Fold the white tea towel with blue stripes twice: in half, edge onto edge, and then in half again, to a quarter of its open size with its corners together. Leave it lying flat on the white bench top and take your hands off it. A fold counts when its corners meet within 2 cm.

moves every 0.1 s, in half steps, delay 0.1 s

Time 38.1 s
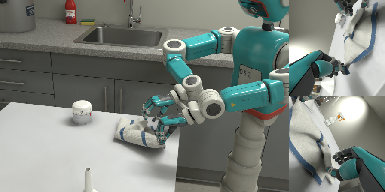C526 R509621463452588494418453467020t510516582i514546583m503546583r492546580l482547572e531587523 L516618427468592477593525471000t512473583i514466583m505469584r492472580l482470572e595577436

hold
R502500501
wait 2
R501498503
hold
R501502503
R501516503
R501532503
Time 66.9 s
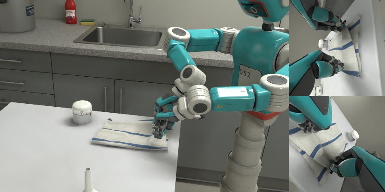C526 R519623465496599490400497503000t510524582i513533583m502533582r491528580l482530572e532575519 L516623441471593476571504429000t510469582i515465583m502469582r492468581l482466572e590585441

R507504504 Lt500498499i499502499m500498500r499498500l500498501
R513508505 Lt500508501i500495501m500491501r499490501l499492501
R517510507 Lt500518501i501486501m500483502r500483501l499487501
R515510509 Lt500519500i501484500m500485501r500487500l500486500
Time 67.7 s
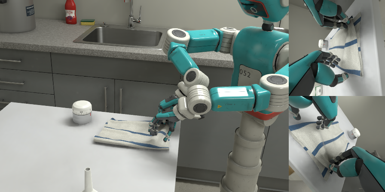C526 R522626466496599490400497503000t510524582i513533583m502533582r491528580l482530572e532577519 L516623441471593476571504429030t510489582i514449583m503450583r492449581l482448572e590585441

Rt502514495r500500501l499501500
Rt501508497i500498499m500502500r499506502l498504501
R505498503t501496500i501509501m500511501r498515502l497515501
R505496503t500487500i500517500m500516500r500522501l499519500
R506492501t500485501i500516499m500514500r500515499l501517499
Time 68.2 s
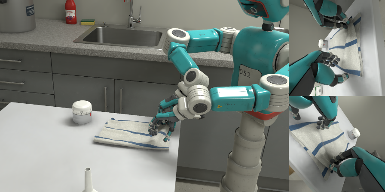C526 R522626466496599490400497503001t510525581i514535583m502537582r490534582l480535573e532576519 L516623441471593476571504429030t510489582i514449583m503449583r491449581l482448572e590585441

R506488501i500510499r501507498l502509499 L505498503501496498500
R505484503498500499500t500496500r501503499l501504499 L503498502504490498500
R505478512493500500500 L502498501506482497500
R504474521489500503500r501502500 L500498500510472494500
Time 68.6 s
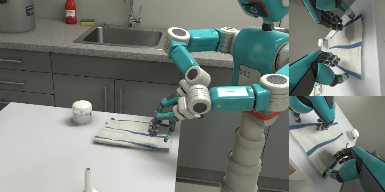C526 R523623466497599488400497503030t510511582i514551582m502551582r491550581l481552572e531575521 L516623441473594477574504433030t510489582i514449583m503449583r491449581l482448572e590584441

R501478526486500504500 L500498500512466491500
R499486525487500502500 L500498500512464491500
R500492519490500501500 L500498500514464492500
R499496513495500501500 L500498500514464492500
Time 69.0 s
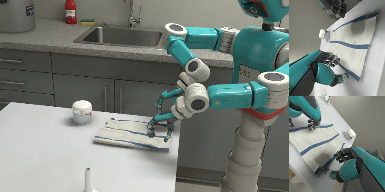C526 R522619471495598479400495503030t510511582i514551582m502551582r492551580l481552572e529573528 L515623441485597480588504454030t510489582i514449583m503449583r491449581l482448572e589583442

R500500507497500501500 L501498498514464492500
R502500504 L501498498511466493500
L503498499508478495500
hold
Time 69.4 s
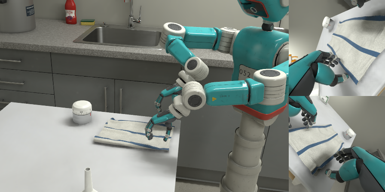C526 R522619472495597477400495503030t510511582i514551582m502551582r492551580l481552572e529573529 L515623440494599486597503475030t510489582i514449583m503449583r491449581l482448572e587582444

hold
L507508504
L510518503
L508524502
